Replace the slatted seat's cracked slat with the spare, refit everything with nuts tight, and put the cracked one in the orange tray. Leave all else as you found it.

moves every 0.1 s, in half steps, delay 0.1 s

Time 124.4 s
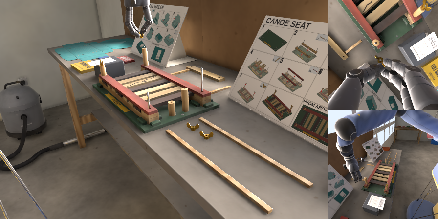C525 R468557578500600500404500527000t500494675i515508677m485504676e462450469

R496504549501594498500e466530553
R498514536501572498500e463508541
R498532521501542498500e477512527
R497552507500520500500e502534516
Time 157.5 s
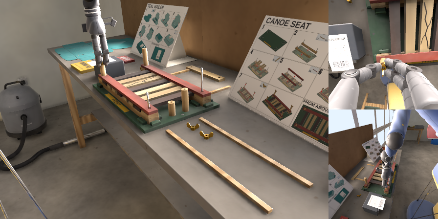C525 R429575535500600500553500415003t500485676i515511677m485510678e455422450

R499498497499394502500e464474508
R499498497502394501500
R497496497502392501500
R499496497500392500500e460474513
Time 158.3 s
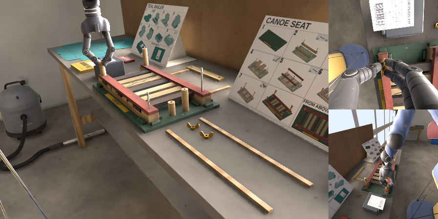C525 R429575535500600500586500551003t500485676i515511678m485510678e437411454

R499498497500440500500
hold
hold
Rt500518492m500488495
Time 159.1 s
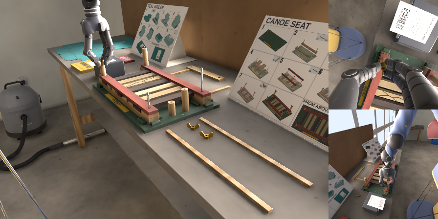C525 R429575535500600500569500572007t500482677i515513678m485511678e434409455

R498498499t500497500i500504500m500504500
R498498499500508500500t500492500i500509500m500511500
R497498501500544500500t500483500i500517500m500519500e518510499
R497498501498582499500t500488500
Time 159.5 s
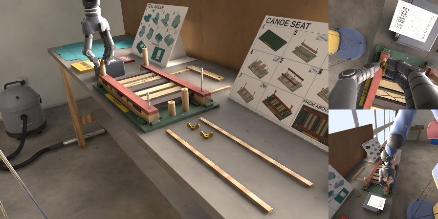C525 R429575535500600500578500563026t500473677i515522678m485522678e436410455

R497498501498602499500
R497498501500606500500
R498498499501606498500e546528489
R496498498499606497500
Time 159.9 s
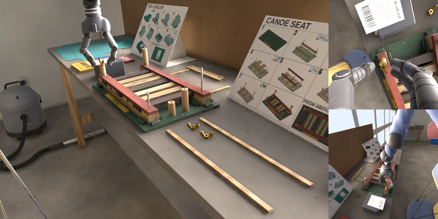C525 R430575535500600500600500492042t500467677i515531678m485532678e445415452

R495498502498606499500e540530493
R495498502500606500500
R497498501500606500500
R498498499498604499500e539532495
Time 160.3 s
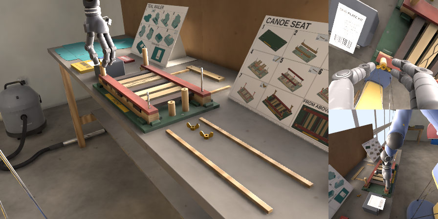C525 R429575535500600500567500425042t500467677i515532678m485532678e454421450

R497500501498602499500
R497498503499600497500
R497500503499602497500e532534496
R497498501501602498500
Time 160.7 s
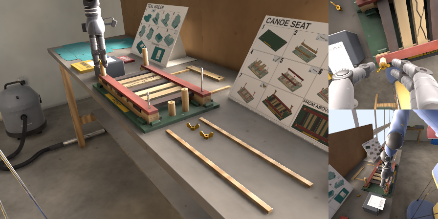C525 R429575535500600500499500400042t500467677i515532678m485532678e461428449

R496498500500602500500e530532496
R498498499498602499500
R497498501498602499500
R497500501498602499500e529536497
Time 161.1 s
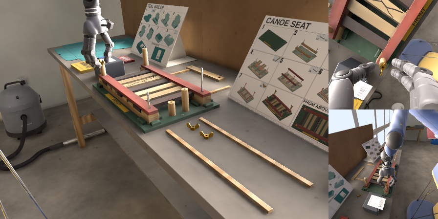C525 R429575535500600500439500421042t500467677i515532678m485532678e466432447

R497498501500602500500
R497498501499602497500
R497498501499602497500e522532501
R497498503498602499500
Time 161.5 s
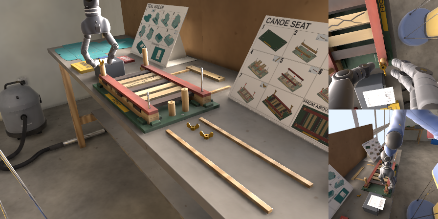C525 R429575535500600500400500491042t500467677i515532678m485532678e473441447

R496498500500602500500e522534499
R496500498500602500500
R498498499498602499500e520532500
R497500501498600499500
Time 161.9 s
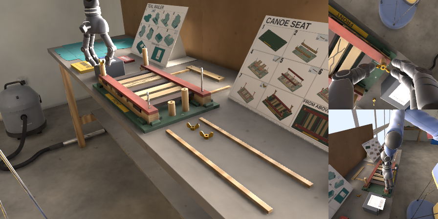C525 R429575535500600500420500561042t500467677i515532678m485532678e477448446

R497498503498602499500e517530501
R496500500500600500500
R497498501501570498500
hold
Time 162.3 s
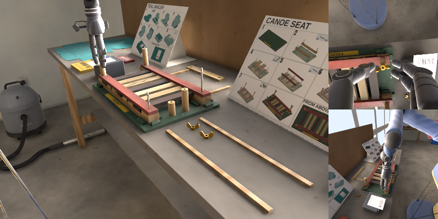C525 R429575535500600500470500595042t500467677i515532678m485532678e480452446

R497496501500506500500
hold
hold
R497500501498540499500t500503500i500498500m500497500e504510502
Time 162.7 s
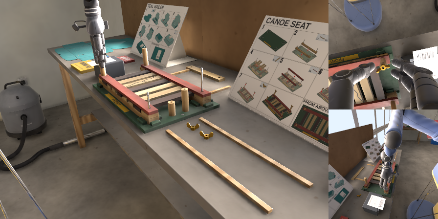C525 R429575535500600500476500597042t500467677i515532678m485532678e481454446

R497498501498580499500t500505500i500495500m500495500
R497498501499600497500t500505500m500495500
R497498501501598498500t500505500i500495500m500495500e513528501
R497500501500574500500t500505500i500495500m500495500
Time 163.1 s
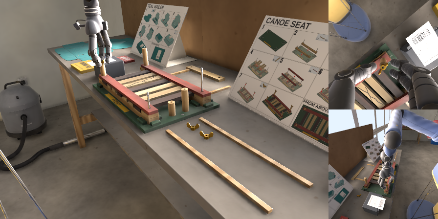C525 R429575535500600500539500592032t500472677i515527678m485527678e483459446

R497498501500536500500t500505500i500495500m500495500
Rt500505500i500495500m500495500
Rt500505500i500495500m500495500
Rt500505500i500495500m500495500
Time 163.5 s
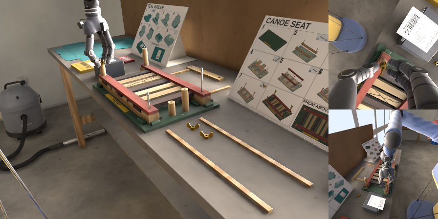C525 R429575535500600500553500585019t500479677i515521678m485521678e483460446

Rt500505500i500495500m500495500
Rt500505500i500495500m500495500
Rt500501500i500495500m500495500
Ri500495500m500495500
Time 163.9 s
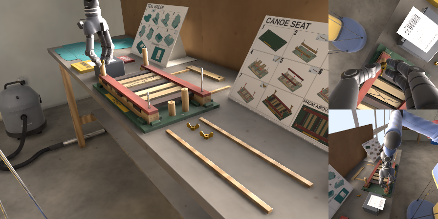C525 R429575535500600500553500585010t500483677i515516678m485515678e483460446

Ri500500499m500495500
Ri500501500m500495500
Rm500495500
R497498501500476500500t500506498i500495499m500497499
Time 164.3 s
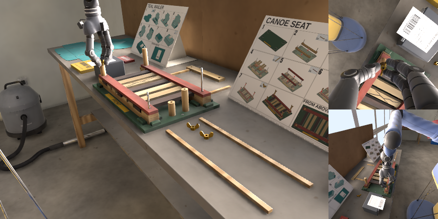C525 R429575535500600500553500585008t500482677i515516678m485509678e483460446

R497498501500438500500t500513495i500489496m500493496e494484499
R496498500500410500500
R496496500500400500500t500514494i500488495m500494496
R497496501500400500500t500515493i500487495m500492496e487474499
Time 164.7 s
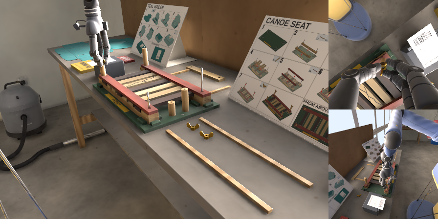C525 R429575535500600500500500600004t500484676i515515678m485508677e481456446

R497496501502400501500t500517492i500485494m500490496
R497496501502400501500t500518492i500484494m500490496e486470498
R497496501500398500500
R497496501500398500500e481470503
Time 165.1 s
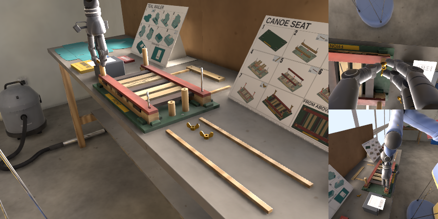C525 R429575535500600500433500575003t500485676i515515678m485507677e478449446

R496496500500396500500t500517492i500484493
R496496500500396500500e482470501
R496496500500396500500
R497496501500396500500e480470502
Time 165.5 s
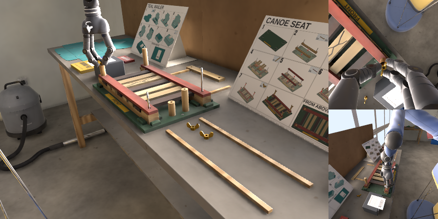C525 R429575535500600500400500510003t500485676i515514678m485507677e474443447

R498496499500396500500
R496496498499396502500e478468501
R496496498499394502500
R498496499500394500500e474468504
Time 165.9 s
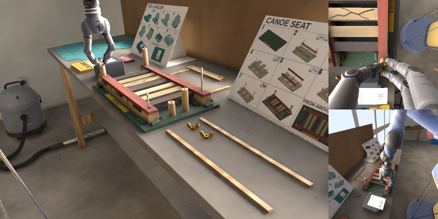C525 R429575535500600500415500447003t500485676i515514678m485507677e470438447

R498496499502394501500
R498496499500396500500e472468503
R498496499500396500500
R498496499500396500500e466468507
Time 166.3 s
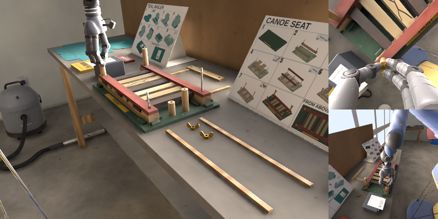C525 R429575535500600500474500403003t500485676i515514678m485507677e465431448

R498496499500396500500
R498496499500394500500e466470507
R498496499502396501500
R498496499502396501500e464470508
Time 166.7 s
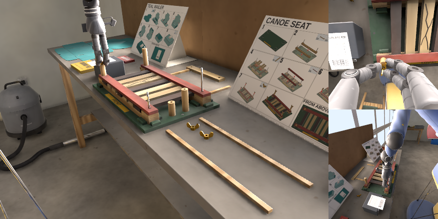C525 R429575535500600500556500417003t500485676i515514678m485507677e456423450

R500496500500396500500
R498496499500394500500
R498496499500396500500e463476510
R498496499500396500500
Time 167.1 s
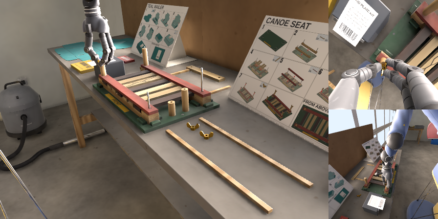C525 R429575535500600500597500477003t500485676i515514678m485507677e447416452

R498496499500400500500e458476512
R498496499502434501500
R498496499502472501500
hold
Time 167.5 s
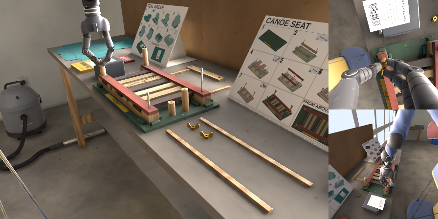C525 R429575535500600500597500526003t500485676i515514678m485507677e442413453

Ri500483493m500491496
Rt500514494i500487494m500493497
Rt500505498i500495498m500497499
Rt500499500i500501500m500501500
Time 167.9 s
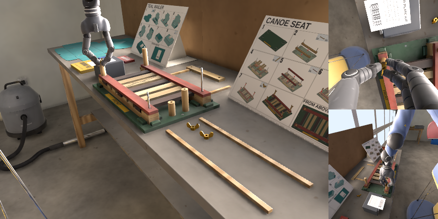C525 R429575535500600500597500526004t500485676i515515678m485508677e442413453

Rt500498500i500502500m500502500
Rt500497500i500503500m500503500
Rt500496500i500504500m500504500
R497498501498504499500t500489500i500510500m500515501
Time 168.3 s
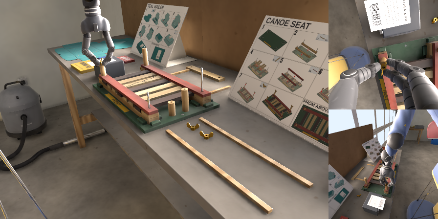C525 R429574535500600500597500526009t500482676i515517678m485510677e442413453

R497498501498538499500t500485500i500514500m500521501
R497498501500576500500t500489500e533522495
R497500501500598500500
R497498501500604500500m500504500
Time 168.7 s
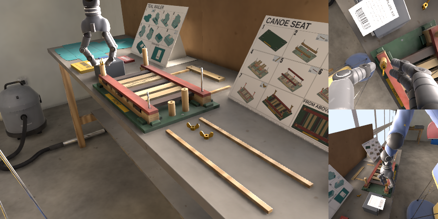C525 R429574535500600500600500490040t500468676i515530678m485529678e445415452

R497498501498604499500t500499500e542532494
R497498501499604497500
R496498500499604497500
R497498501498604499500e537534494
